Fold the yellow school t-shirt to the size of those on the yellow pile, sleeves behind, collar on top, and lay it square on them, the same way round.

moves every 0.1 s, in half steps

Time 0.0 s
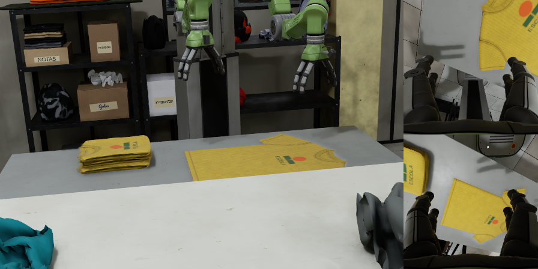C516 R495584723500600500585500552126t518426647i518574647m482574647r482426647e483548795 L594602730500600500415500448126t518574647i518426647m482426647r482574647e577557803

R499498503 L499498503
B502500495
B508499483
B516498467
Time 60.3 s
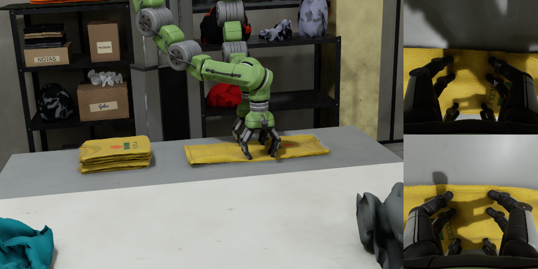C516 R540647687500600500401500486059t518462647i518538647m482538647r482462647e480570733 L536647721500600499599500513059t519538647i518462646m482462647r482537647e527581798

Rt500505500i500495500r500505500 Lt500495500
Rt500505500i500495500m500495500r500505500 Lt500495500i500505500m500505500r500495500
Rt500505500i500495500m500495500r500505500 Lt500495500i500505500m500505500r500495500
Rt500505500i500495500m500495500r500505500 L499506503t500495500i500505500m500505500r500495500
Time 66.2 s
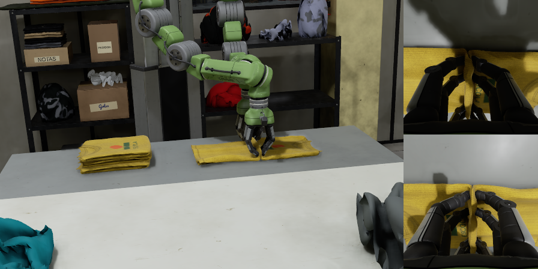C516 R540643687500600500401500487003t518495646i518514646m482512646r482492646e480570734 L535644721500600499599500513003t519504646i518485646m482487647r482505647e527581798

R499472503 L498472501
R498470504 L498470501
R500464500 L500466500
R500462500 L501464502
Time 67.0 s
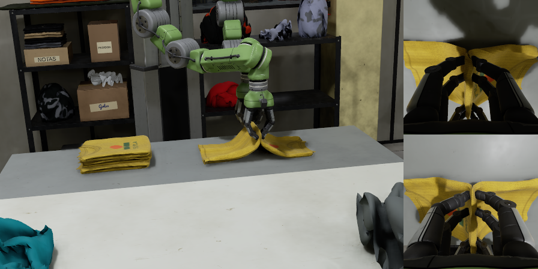C516 R540629687500600500401500487003t518495646i518514646m482512646r482492646e479568735 L535629721500600499599500513003t519504646i518485646m482487647r482505647e527579798

R498464501 L498464501503500501500
R501462502 L498462501
R501462502 L500462500
R498462501 L501462502
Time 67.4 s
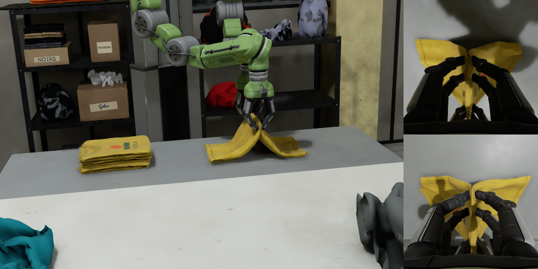C516 R540621687500600500401500487003t518495646i518514646m482512646r482492646e479566734 L535622721500600500599500513003t519504646i518485646m482487647r482505647e527577796

R498464501 L499462503
R498462501 L498462501
R499462503 L498464501
R499462503 L498464501
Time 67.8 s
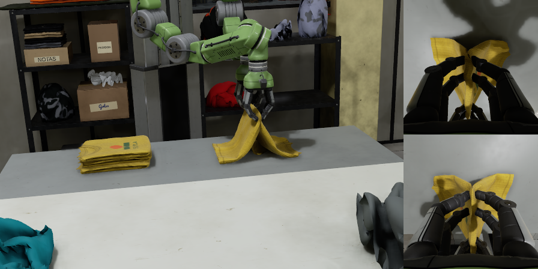C516 R540613687500600500401500487003t518495646i518514646m482512646r482492646e480563734 L535614721500600500599500513003t519504646i518485646m482487647r482505647e528574794

R499462503 L498462501
R499462503 L498462501
R498464501 L498462501
R500462500 L499462503
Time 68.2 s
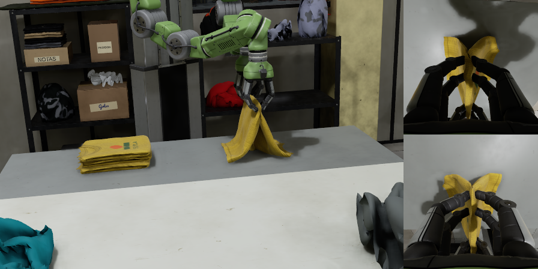C516 R540606687500600500401500487003t518495646i518514646m482512646r482492646e480560733 L535606721500600500599500513003t519504646i518485646m482487647r482505647e528570793

R498462501 L499464503
R499462503 L498462501
R499462503501500502500 L498462501
R500462500 L498462501
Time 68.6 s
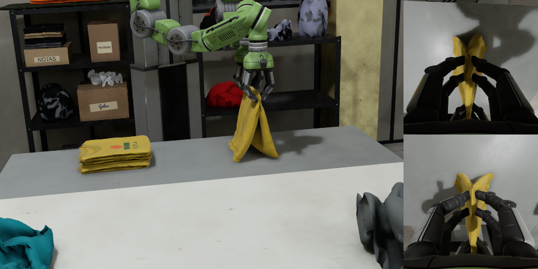C516 R540598687500600500401500487003t518495646i518514646m482512646r482492646e481556733 L535598721500600500599500513003t519504646i518485646m482487647r482505647e528564792

R500462500 L501462502
R498462501 L499462503
R499464503 L498464501
R499466503 L498468501
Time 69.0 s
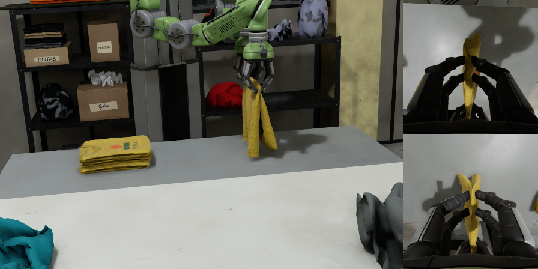C516 R540590687500600500401500487003t518495646i518514646m482512646r482492646e482551732 L535591721500600500599500513003t519504646i518485646m482487647r482505647e528557792

R499470503 L499472503
R498474501 L499474503
R498478501 L498478501
R498480501 L498482501502498499500
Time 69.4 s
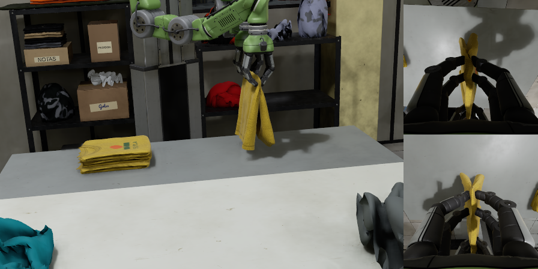C516 R540585687500600500401500487003t518495646i518514646m482512646r482492646e483548732 L535586721500600500599500513003t519504646i518485646m482487647r482505647e528551792

R499486503 L498486501
R499490503 L499488503500500500500
R498492501 L499492503
Re501500497 Le501486502
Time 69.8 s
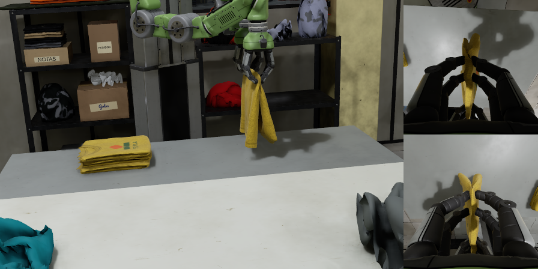C516 R540584687500600500401500487003t518495646i518514646m482512646r482492646e483546731 L536584721500600501599500514003t519504646i518485646m482487647r482505647e528549792

hold
hold
hold
hold
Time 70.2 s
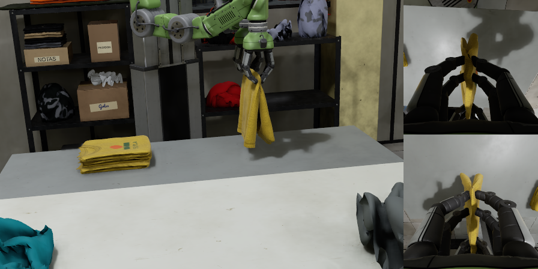C516 R540584687500600500401500487003t518495646i518514646m482512646r482492646e483546731 L535584721500600501599500514003t519504646i518485646m482487647r482505647e528547792

hold
hold
hold
hold
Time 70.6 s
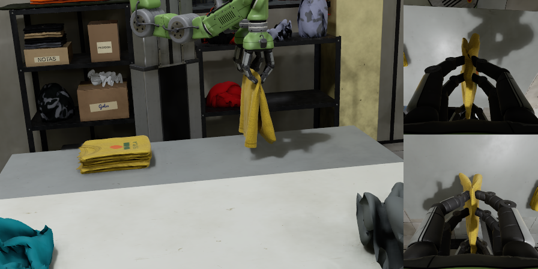C516 R540584687500600500401500487003t518495646i518514646m482512646r482492646e483546731 L536584721500600501599500514003t519504646i518485646m482487647r482505647e528547792

hold
hold
hold
hold
R498496501497502499500 L501496502498504501500
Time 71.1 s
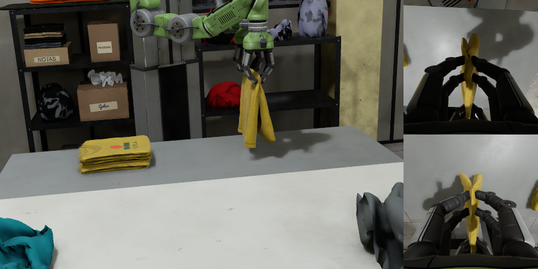C516 R540584687500600500401500487003t518495646i518514646m482512646r482492646e483546731 L536584721500600501599500514003t519504646i518485646m482487647r482505647e528547792

R497494499497506499500 L506494501497508499500
R496494498499510498500 L510494500497510499500
R495494496500514500500e498490497 L511494498497512499500e503502498
R495492493498516501500e501492497 L514494495497516499500e505496494
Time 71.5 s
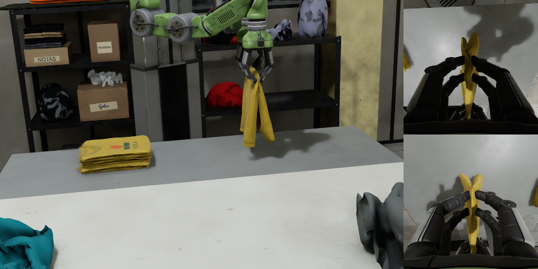C516 R540582686500600499400500495003t518495646i518514646m482512646r482492646e483546731 L538583720500600499600500505003t519504646i518485646m482487647r482505647e528547792

R495492493498518501500 L518494495497520499500
R495492493497522499500 L523496494497522499500t499467476
R493490493497526499500 L523492491497524499500
R493488493499528498500 L526492489497528499500
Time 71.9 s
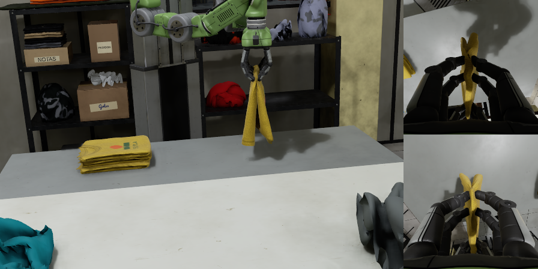C516 R539581684500600498401500512003t517495646i518514646m482512646r482492646e483545731 L543582718499600497599500489003t519504646i518485646m482487647r482505647e530546791

R493488493499530498500 L528492488494530499500
R493488493497530499500 L528492488494530499500
R492488496497530499500 L529492485496530498500
R493488497497530499500 L529492485497530499500
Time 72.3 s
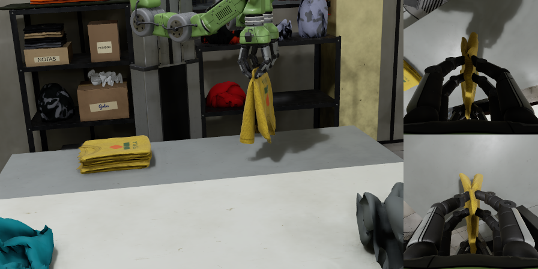C516 R537579682500600496406501533003t517495646i518514646m482512646r482492646e482545730 L549580714499600494594499467003t519504646i518485646m482487647r482505647e532544789

R493490497497530499500 L528492484494530499500
R495490496499530498500 L526492482494532499500
R494490499499532498500 L526494482496532498500
R494490499496532498500 L526492482496530498500
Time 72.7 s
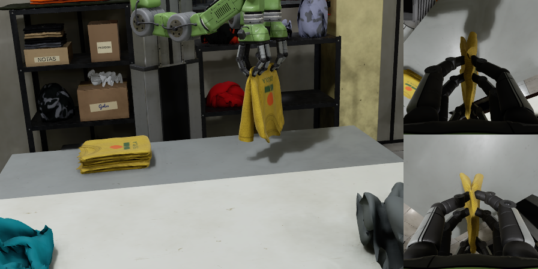C516 R537577681500600495416503554003t517495646i518513646m482512646r482492646e482545730 L555579710498600492584498446003t520504646i518485646m482487647r482505647e535542785

R496492501496530498500 L526494482496530498500
R497492502498530497500i500454466 L525494480494530499500
R497492502498530497500 L524494479494530499500
R497492502498530497500 L524494479496530498500
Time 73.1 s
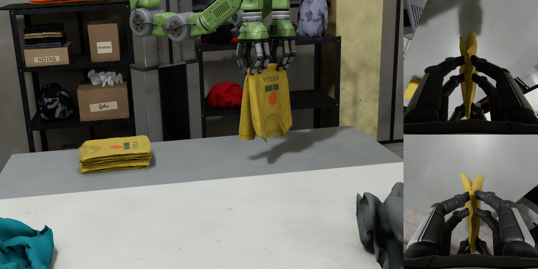C516 R536576681501600493429506571002t516495646i518513646m482512646r482492646e482545731 L561578705496599490571495430003t520504646i518485646m482487647r482505647e538540781

R498494504499530498500 L523492477495530496500
R499494506498530497500 L522494475495532496500
R499494506498530497500 L522494475495532496500
R501494504498530497500 L520492476494530499500
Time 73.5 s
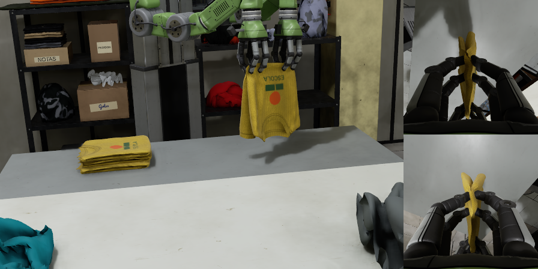C516 R536575681501600491444508583002t516495646i518513646m482512646r482492646e481545731 L565577700496599488555492417002t520504646i518485646m482487647r482505647e541538777

R502494506498530497500 L519492475494530499500
R503496508495532496500 L521494474495530496500
R503496508495532496500 L519494475495530496500
R505496507497530495500 L516492474495530496500
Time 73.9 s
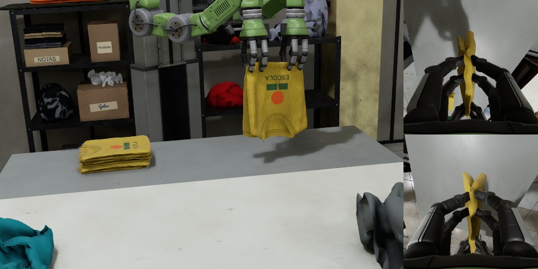C516 R537574682501599488468512594002t516495646i518513646m482511646r482492646e481546732 L570576693494599486533489406002t520504646i518485646m482487647r482505647e544535772

R505496507497530495500 L515492473495530496500
R506498508497530495500 L515494473495530496500
R506496508497530495500 L514494474495530496500
R507498507497528495500 L512492475495528496500
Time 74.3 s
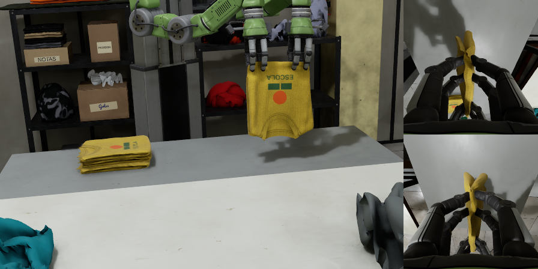C516 R539574683502599485489515598002t516495646i518513646m482511646r482492646e482547733 L573575687493599485512486402002t520504646i518485646m482487647r482505647e547531767

R507498507497526495500 L511492478496526498500
R507498507499522496500 L510494479496524498500
R507498507499520496500 L508496483498522497500
R505498507498518497500 L505496487498518497500
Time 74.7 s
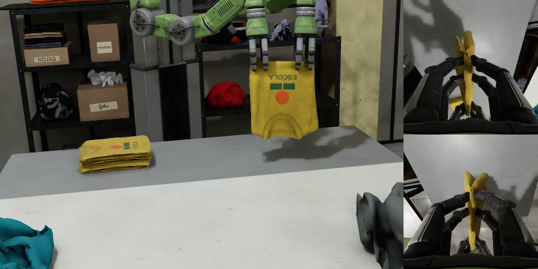C516 R541574684503599483505517598002t516495646i518513646m482511646r482492646e483548734 L575574682492598485495484401002t520503646i518485646m482487647r482505646e549528762

R503498505498514497500 L504494488496514498500
R502498506499512498500 L502496492496510498500
R502498506499508498500 L501496494499508498500e505504489
R501500504499504498500 L500498500499506498500
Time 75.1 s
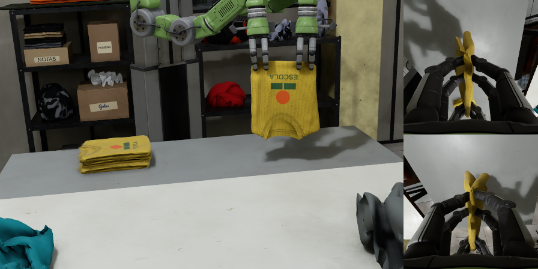C516 R542574685503598482513518598002t516495646i518513646m482511646r482492646e484549734 L576574680492598484488483402002t520503646i518485646m482487647r482505646e550527760

R498500501
hold
hold
hold
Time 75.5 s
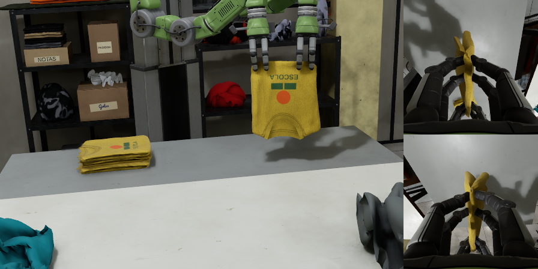C516 R542574685503598482513517598002t516495646i518513646m482511646r482492646e484549734 L576574680492598483487482402002t520503646i518485646m482487647r482505646e550528760

hold
hold
hold
hold
hold
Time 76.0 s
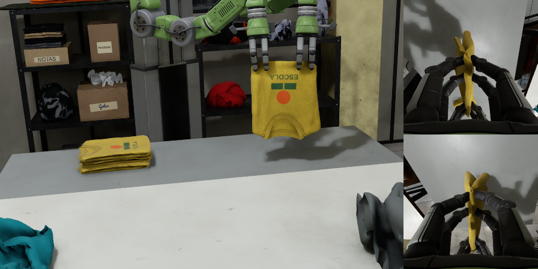C516 R542574685503598482513517598002t516495646i518513646m482511646r482492646e484549734 L576574680492598483487482402002t520503646i518485646m482487647r482505646e550528760

hold
B500500496
B500500490
R498498501500502500500 B500500481
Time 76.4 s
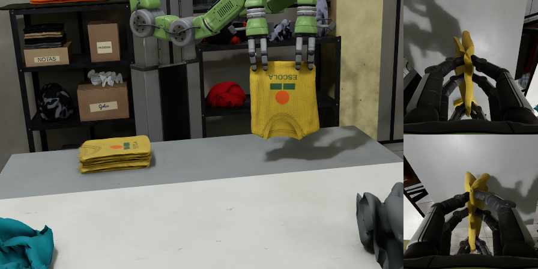C516 R540574684502598482514518597002t516495646i518513646m482511646r482492646e483549734 L574574679492598483486482403002t520503646i518485646m482487647r482505646e550528759

B500500473
R497498502 B500500465
B500500457
B500500450
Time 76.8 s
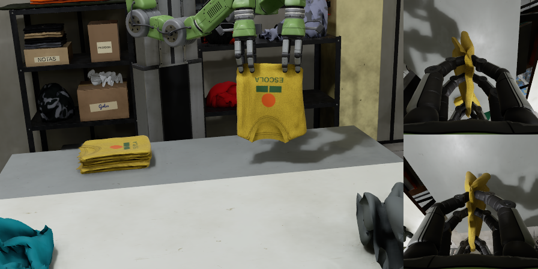C516 R528574678500598482524518596002t516495646i518513646m482511646r482492646e476549734 L561574669491598484476482404002t520503646i518485646m482487647r482505646e545528752

B500500444
L498498501 B500500438
B500500432
B500500428
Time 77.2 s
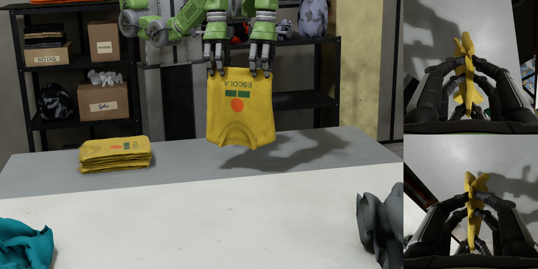C516 R504574670497598482541517590002t516495646i518513646m482511646r482492646e463549734 L535574656488598486459482410002t520503646i518485646m482487647r482505646e534528740

B500500424
B500500420
B500500417
B500500415
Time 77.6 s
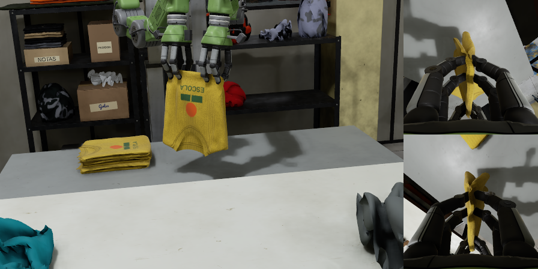C516 R472574667493598483560517578002t516495646i518513646m482511646r482492646e447549739 L499574645485598489440482422002t520503646i518485646m482487647r482505646e517528728

B500500415
B500500415
B500500416
B500500417
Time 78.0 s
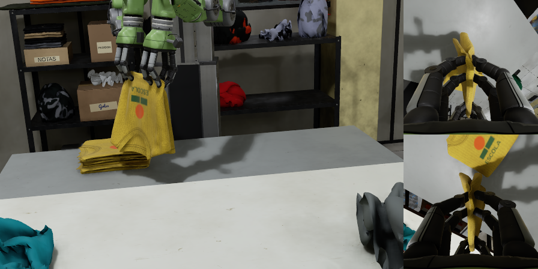C516 R437574671489598486578517560002t516495646i518513646m482511646r482492646e431549748 L458574644483598493422482440002t520503646i518485646m482487647r482505646e496528719

B500500420
B500500422
Lm500547464 B500500427
B500500432
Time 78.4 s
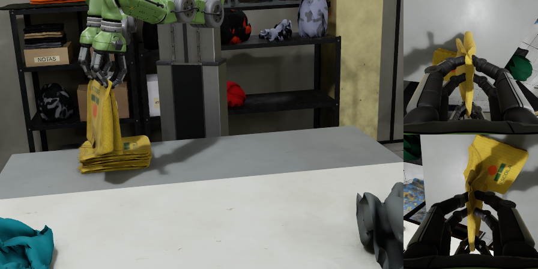C516 R407574683486598488590517541002t516495646i518513646m482511646r482492646e418549759 L421574652482598497410482459002t520503646i518485646m482487647r482505646e476528716

B500500437
B500500443
B500500449
B500500457
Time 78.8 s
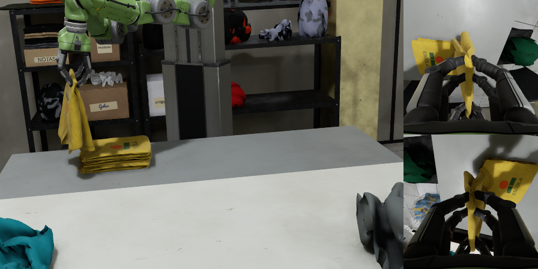C516 R387574697485598491595517525002t516495646i518513646m482511646r482492646e411549769 L396574663482598501405482475002t520503646i518485646m482487647r482505646e460528717

B500500463
B500500471
B500500480
B500500488
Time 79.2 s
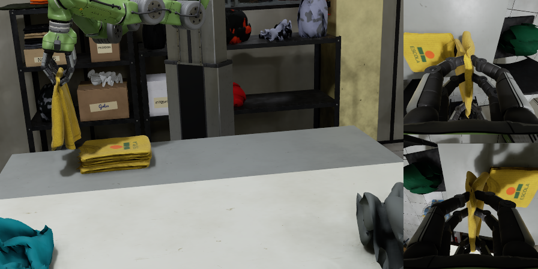C516 R378574705484598492597517516002t517495646i518513646m482511646r482492646e408549775 L383574671482598502403482484002t520503646i518485646m482487647r482505646e452528719

hold
hold
hold
hold
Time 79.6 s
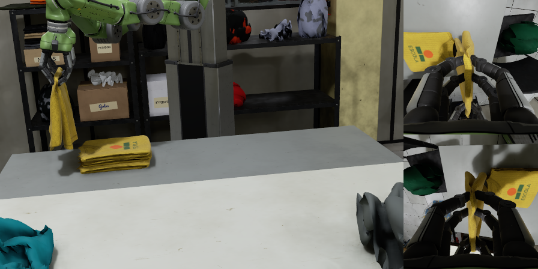C516 R377574706484598492597517515002t517495646i518513646m482511646r482492646e408549775 L382574671482598502403482484002t520503646i518485646m482487647r482505646e452528719

hold
hold
hold
hold
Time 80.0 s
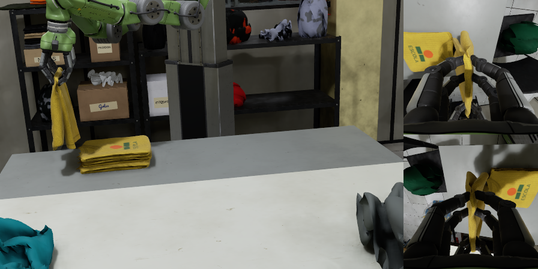C516 R377574706484598492597517515002t517495646i518513646m482511646r482492646e408549775 L382574671482598502403482484002t520503646i518485646m482487647r482505646e452528719

hold
hold
hold
hold
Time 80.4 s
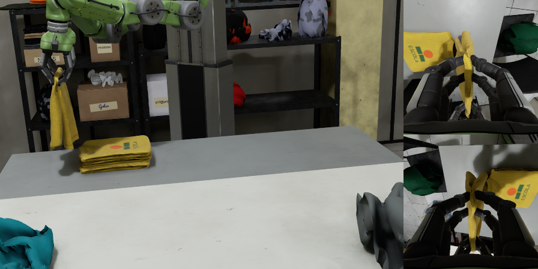C516 R377574705483598492597517515002t517495646i518513646m482511646r482492646e408549775 L382574671482598502403482484002t520503646i518485646m482487647r482505646e452528719

hold
hold
hold
hold
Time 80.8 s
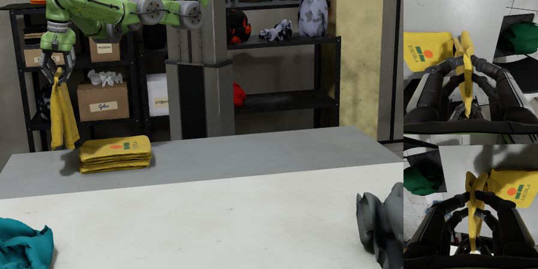C516 R377574706484598492597517515002t517495646i518513646m482511646r482492646e408549775 L382574671482598502403482484002t520503646i518485646m482487647r482505646e452528719

hold
hold
R498500501 L498500501
R494502499499502503500 L494504499499502503500
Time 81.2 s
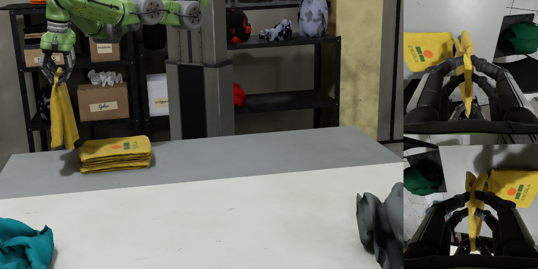C516 R377574705484598492597517515002t517495646i518513646m482511646r482492646e408549775 L382574671482598502403482484002t520503646i518485646m482487647r482505646e452528719

R491506497499500506500 L492508498501502504500
R487510495499500506500e497508495 L491510497499500506500
R488514493499500506500e499504498 L491512494499498506500
R489516495499500506500e499510498 L491516494499498506500e497504495
